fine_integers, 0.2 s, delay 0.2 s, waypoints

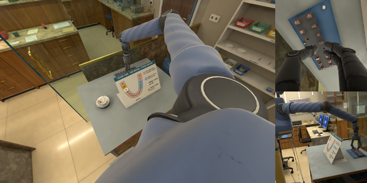R 832 -633 954, -1 1 -100, -76 65 1, 18, tips 0 -21 177, 15 19 178, -15 19 178. Base. Head -45 52. Camera 111 -63 1729, 43 -43 -79, -71 -71 0
83246,-63309,95367,13090,-28469,-152,1763,0,-2102,17684,1517,1926,17828,-1517,1895,17828,0,0,0,-7866,9063

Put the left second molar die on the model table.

83245,-63592,94967,13079,-28490,-101,1800,0,-2111,17665,1517,1969,17826,-1517,1885,17832,-5,-5,-7,-7755,9023
